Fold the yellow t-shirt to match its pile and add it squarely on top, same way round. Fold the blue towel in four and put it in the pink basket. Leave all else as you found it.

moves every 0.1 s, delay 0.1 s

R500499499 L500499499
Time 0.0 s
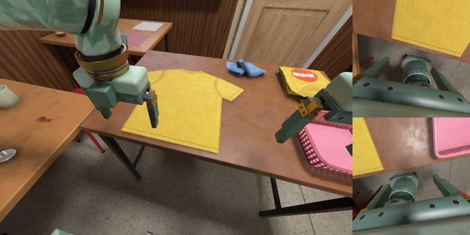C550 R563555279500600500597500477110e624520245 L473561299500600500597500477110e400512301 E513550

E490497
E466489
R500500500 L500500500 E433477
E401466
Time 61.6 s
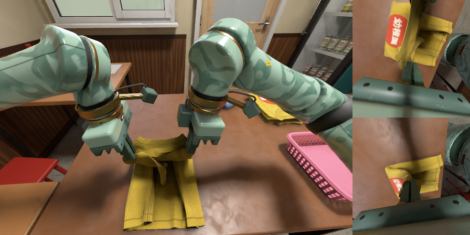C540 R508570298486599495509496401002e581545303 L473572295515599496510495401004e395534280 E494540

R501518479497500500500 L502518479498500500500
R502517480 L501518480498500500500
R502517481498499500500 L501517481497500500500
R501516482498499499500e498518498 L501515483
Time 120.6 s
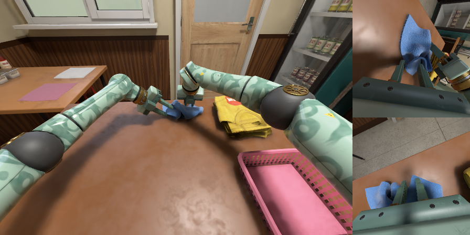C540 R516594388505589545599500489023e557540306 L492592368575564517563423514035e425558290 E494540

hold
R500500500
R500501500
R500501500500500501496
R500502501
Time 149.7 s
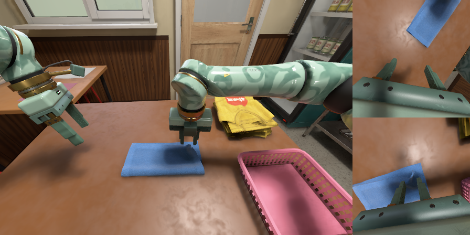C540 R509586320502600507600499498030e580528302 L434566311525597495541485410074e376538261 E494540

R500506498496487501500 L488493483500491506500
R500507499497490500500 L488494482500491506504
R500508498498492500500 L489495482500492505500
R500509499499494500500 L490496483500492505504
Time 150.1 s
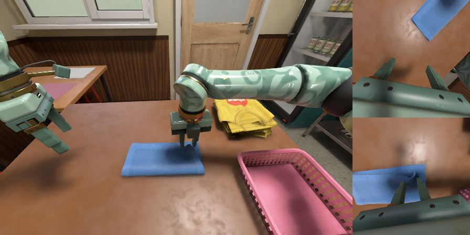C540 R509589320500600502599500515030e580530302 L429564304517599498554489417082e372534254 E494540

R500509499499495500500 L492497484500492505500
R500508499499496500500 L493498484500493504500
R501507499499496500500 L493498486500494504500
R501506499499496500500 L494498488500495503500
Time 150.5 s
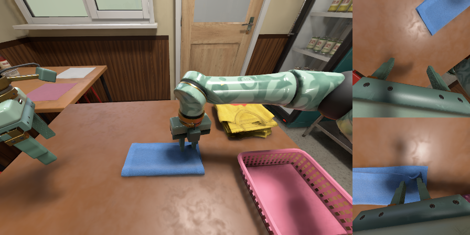C540 R509593320500600501597500522030e580532303 L425563297510600501564494423086e369532249 E494540

R500503500500498500497 L498499493
R500500500500500500500 L499499497500500501503
R500499499
L501499500500500500500
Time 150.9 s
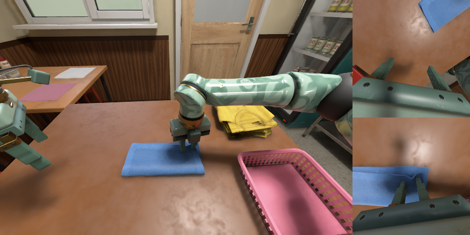C540 R509594320500600500597500524027e580532303 L424563295508600501565495424089e369531247 E494540

hold
L500500499
R500500500500500500503
hold
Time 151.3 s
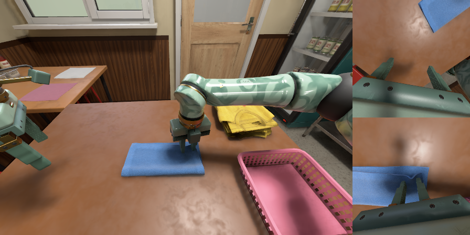C540 R509594320500600500597500524030e580532303 L424563295508600501565495425089e369531247 E494540

hold
R500499499500500500497
R500500499
R500501499500500500508
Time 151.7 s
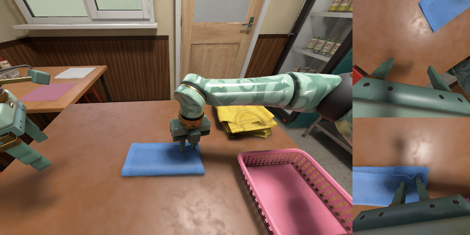C540 R509594320500600500597500524027e580532303 L424563295508600501565495425089e369531247 E494540

R502501500
R503500500500500500506
R503499500
R503499500500500500505
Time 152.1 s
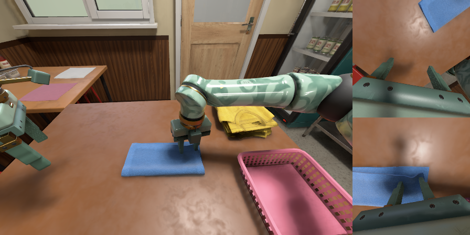C540 R510594320500600500597500524041e580533303 L424563295508600501565495425089e369531247 E494540

R504500501
R504501501500500500506
R503501500
R502501500
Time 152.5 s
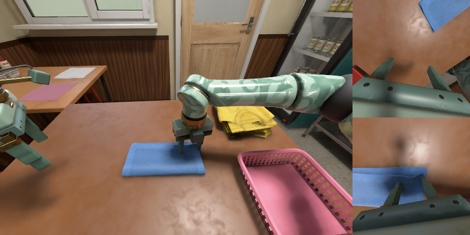C540 R511595320500600500597500524052e581533302 L424563295508600501565495425089e369531247 E494540

R502502500
hold
hold
hold
R500496500
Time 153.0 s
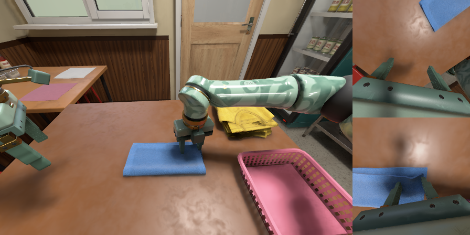C540 R512595320500600500597500524052e582533302 L424563295508600501565495425089e369531248 E494540

R500492499
R500489499
R500488499
R499489499501501500500
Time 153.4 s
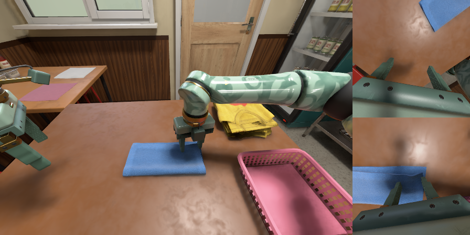C540 R512591320500600500597500524052e582531302 L424563295508600501565495425089e369531247 E494540

R497491499501503500500
R487492495500505500500
R477493490500507500500
R470494487500508500500
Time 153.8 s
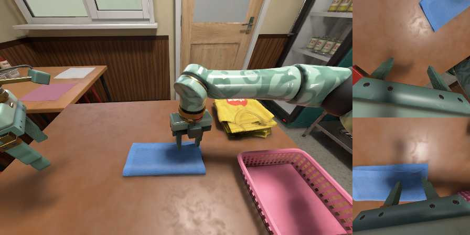C540 R506588318500600500599500517052e577529303 L424563295508600501565495425089e369531247 E494540

R467496486500509500500
R472499488500507500500
R478500491500505500500
R484502493500504500500
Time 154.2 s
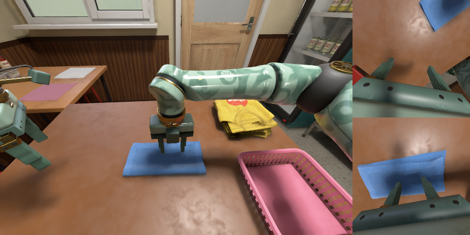C540 R494587313500600500600500506052e566529305 L424563295508600501565495425089e369531247 E494540

R487503495
R490504496501501500500
R493504497501502500500
hold
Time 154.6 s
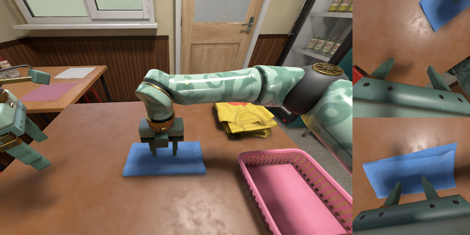C540 R489589311501600501600499503052e561530305 L424563295508600501565495425089e369531247 E494540

R499500499
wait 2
R501500500
R501502500499500501500
R501504499
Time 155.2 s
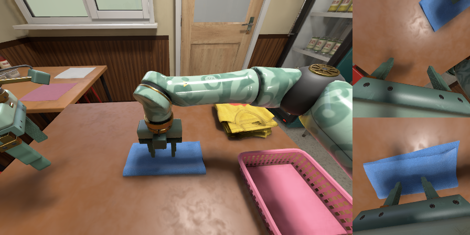C540 R489589311500600501600500503052e561531305 L424563295508600501565495425089e369531247 E494540

R502505499
R502505499
R501505500
R501505500
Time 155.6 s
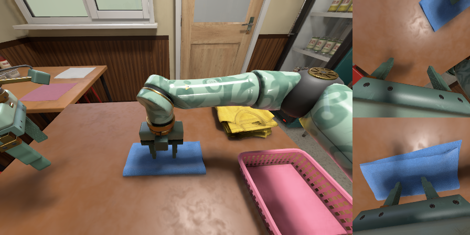C540 R490592311500600500600500502052e562532305 L424563295508600501565495425089e369531247 E494540

R501505499
R501505499
R500505500
R500503500
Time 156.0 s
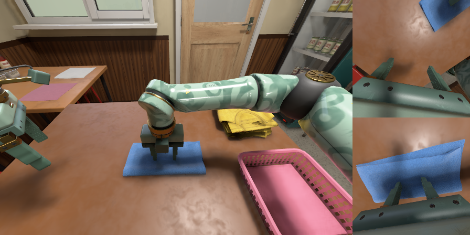C540 R490594311500600500600500502052e562534305 L424563295508600501565495425089e369531247 E494540

hold
hold
R500500499
R500501499
R500503499500500500495
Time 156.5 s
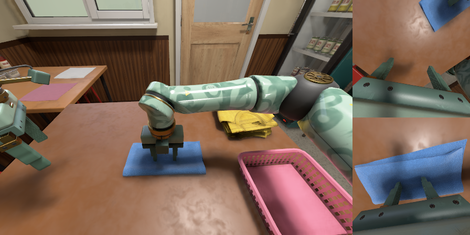C540 R490595311500600500600500502052e562534305 L424563295508600501565495425089e369531247 E494540

R500503499
R500503499
hold
R500502499499500500494
hold
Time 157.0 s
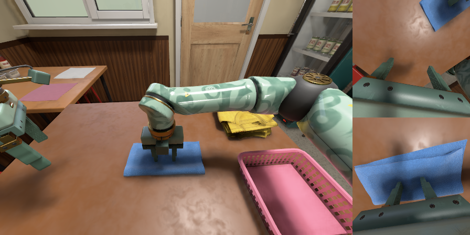C540 R490596311500600500600500502041e562534306 L424563295508600501565495425089e369531248 E494540

hold
R501503500 L500499500
R501503500500500500495
hold
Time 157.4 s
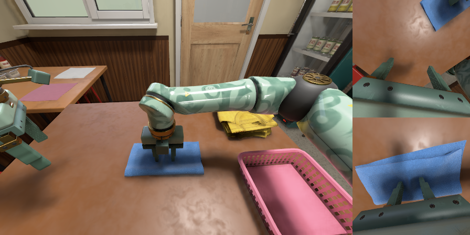C540 R490596312500600499600500502037e562535306 L424563296508600501565495425089e369531248 E494540

R500502499
hold
R500503500500499500494
hold
hold
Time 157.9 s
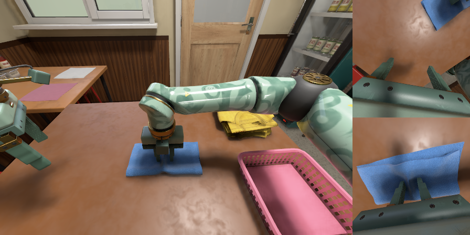C540 R490596312500600500600500503032e562534306 L424563296508600501565495425089e369531248 E494540

hold
R500502499500500500494
hold
hold
hold
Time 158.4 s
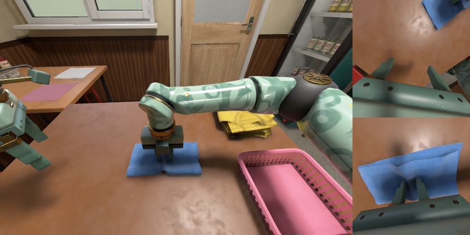C540 R490595311500600500600500503026e562534306 L424563296508600501565495425089e369531248 E494540

R501503500500500500494
hold
hold
hold
R500503500500500500494
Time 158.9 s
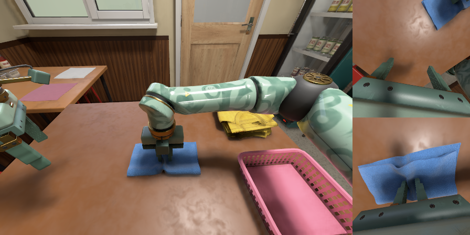C540 R490596312500600500600500503021e562534306 L424563296508600501565495425089e369531248 E494540

hold
hold
hold
R500502499500500500491
R500503499500500500491
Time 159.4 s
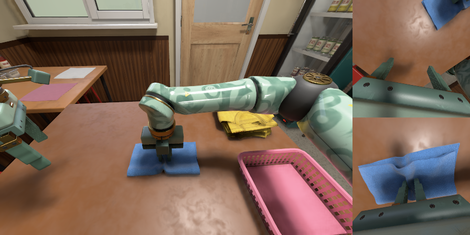C540 R490595312500600500600500503012e562534306 L424563296508600501565495425089e369531248 E494540

R500503500500500500494
R501503500500500500494
R500503500500500500495
R500503499500500500495
R500503499500500500495
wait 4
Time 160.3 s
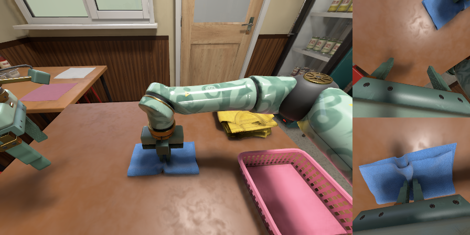C540 R490595311500600500600500503011e562534306 L424563296508600501565495425089e369531248 E494540

hold
R500498500
R500497500
R500495499499500500495
R501492499500500500495
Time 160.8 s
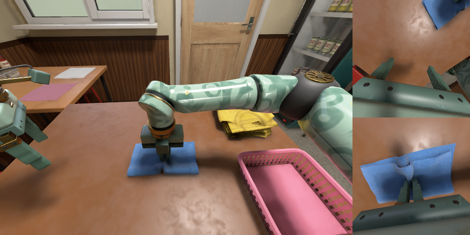C540 R490594311500600499600500503009e562533305 L424563295508600501565495425089e369531247 E494540

R501490500
R500488500
R500485500
R500484499
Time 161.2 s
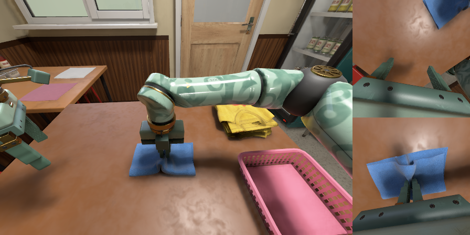C540 R490589311500600500600500503008e562530305 L424563295508600501565495425089e369531247 E494540

R500482500
R500480500
R500478499
R500477499
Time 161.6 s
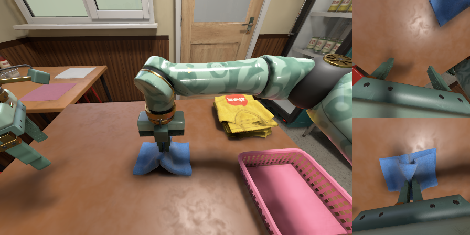C540 R490580311500600500600500503008e562524304 L424563295508600501565495425089e369531247 E494540

R500477499
R500478500
R501479499
R502480497
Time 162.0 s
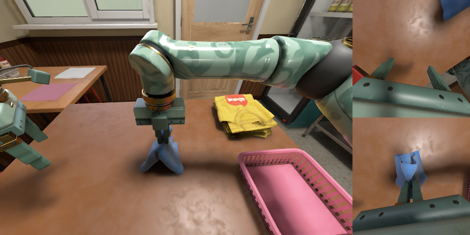C540 R490571311500600500600500503008e562518303 L424563295508600501565495425089e369531247 E494540

R506481494
R509483490500499500500
R512485486
R514486484
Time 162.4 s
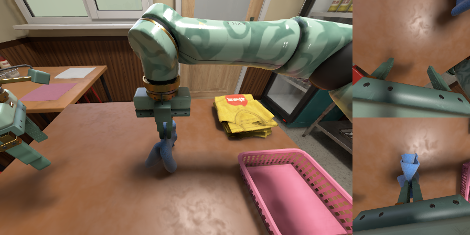C540 R493563307499600500600501504008e566514301 L424563296508600501565495425089e369531247 E494540

R515487483499499499500
R515488484
R513490485
R511492487
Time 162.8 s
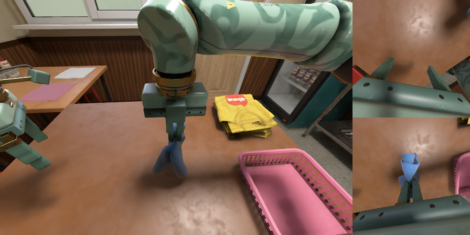C540 R499558301500600499600500505008e572511299 L424563296508600501565495425089e369531247 E494540

R507495492e507503500
Re502503501
hold
hold
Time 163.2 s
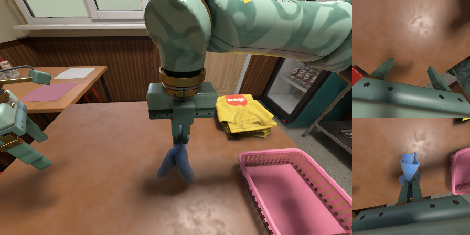C540 R501557299500600499600500505008e573512299 L424563296508600501565495425089e369531248 E494540

hold
hold
hold
hold
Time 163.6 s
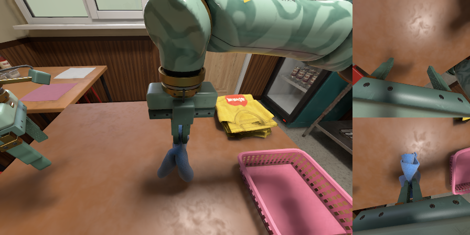C540 R501557299500600499600500505008e573512299 L424563296508600501565495425089e369531248 E494540

hold
hold
hold
hold
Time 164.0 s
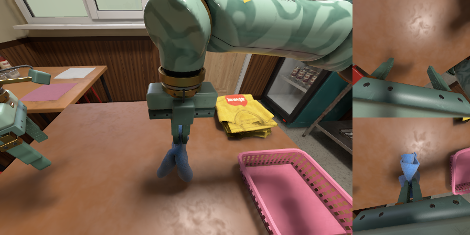C540 R501557299500600499600500505008e573512299 L424563296508600501565495425089e369531248 E494540

hold
hold
hold
hold
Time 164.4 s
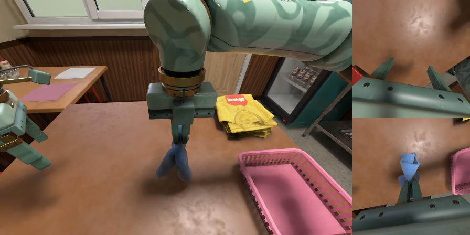C540 R501557299500600499600500505008e573512299 L424563296508600501565495425089e369531248 E494540

hold
hold
hold
hold
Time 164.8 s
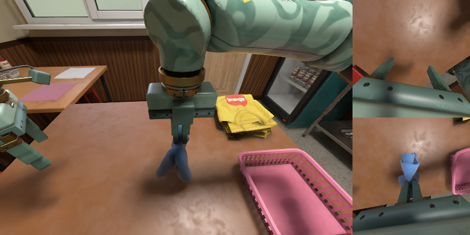C540 R501557299500600499600500505008e573512299 L424563296508600501565495425089e369531248 E494540

hold
hold
E495502
E474506
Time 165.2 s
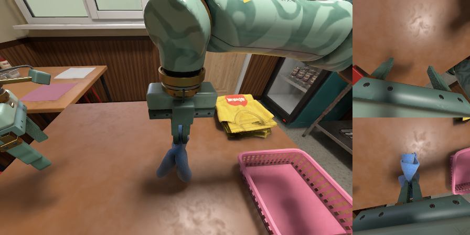C540 R501557299500600499600500505008e573512299 L424563295508600501566495425089e369531247 E494540

E441514
E410521
E390525
E389525
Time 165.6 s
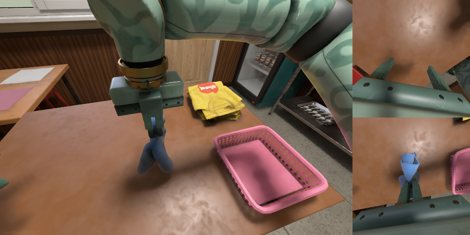C544 R479556297500600499593500536008e547510320 L407561269508600503586495449089e370530206 E476544

E408521
E442514
hold
hold
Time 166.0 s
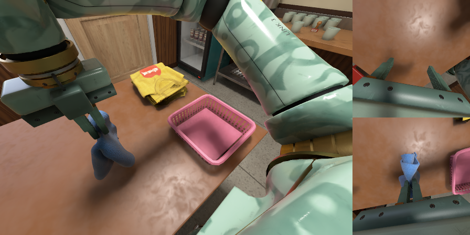C548 R459554288500600499577500563008e517509331 L399560239506600506598495479089e384528168 E458549

hold
hold
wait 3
B494494500
B485485500
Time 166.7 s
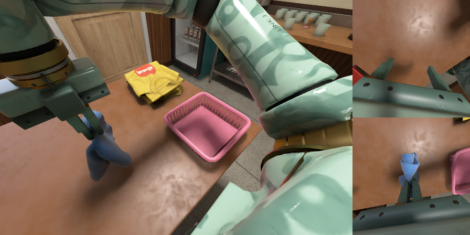C549 R458554287501600499577500564008e517509331 L399560238506600506598495480089e385528166 E457549

R504498499500499501500 B475475500
B467468499
B464465499
B465465499
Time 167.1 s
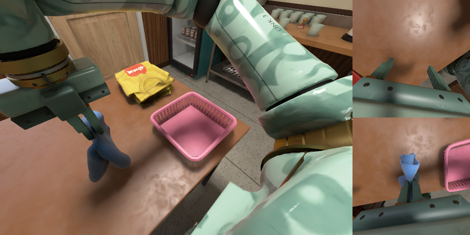C549 R458554287500600499576501565008e518509331 L399560238506600506598495480089e387528166 E457549

R499501500 B468468499
R500500500 B475476499
B485486499
hold
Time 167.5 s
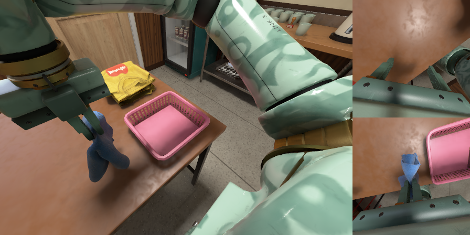C549 R458554287500600499576501565008e515509332 L399560238506600506598495480089e384528166 E457549

hold
hold
hold
hold
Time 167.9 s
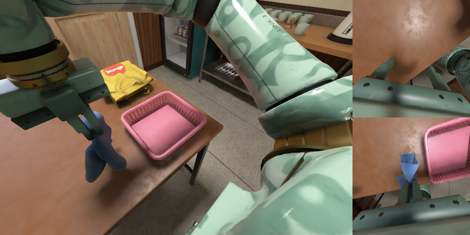C549 R458554287500600499576501565008e516509331 L399560238506600506598495480089e384528166 E457549

hold
hold
hold
hold
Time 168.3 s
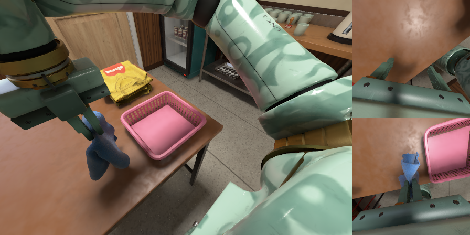C549 R458554287500600499576501565008e516509332 L399560238506600506598495480089e384528166 E457549

hold
hold
hold
hold
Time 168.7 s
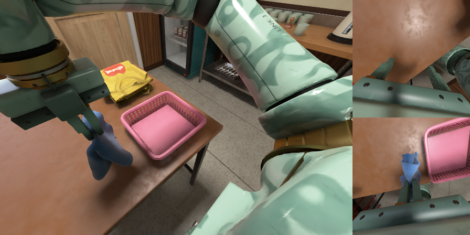C549 R458554287500600499576501565008e516509331 L399560238506600506598495480089e384528166 E457549

hold
hold
hold
hold
